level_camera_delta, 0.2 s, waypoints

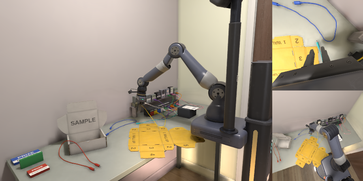R -1 448 1395, -19 98 -4, -20 0 98, 25. Base. Camera 549, -1 20 98, 100 4 0

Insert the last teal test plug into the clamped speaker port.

R496508496499499501500 B500500501
